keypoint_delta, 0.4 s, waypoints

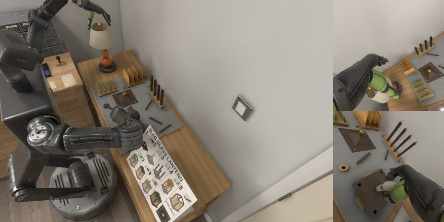R -134 1021 706, 1 100 -3, 54 3 84, 41, tips 15 19 125, 24 75 125, 6 75 126, -10 40 66, -21 39 60. L -333 632 1091, 0 100 0, -87 0 -50, 96, tips 15 12 123, 21 -106 124, 4 -106 125, -13 -107 122, -28 -104 102. Base. Camera 1130, 6 78 62, 100 -8 0

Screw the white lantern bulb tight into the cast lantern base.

R503498499528501489471501517t500499500m500500500r500500500l500500500 L500500501500499500500499499 B500500500
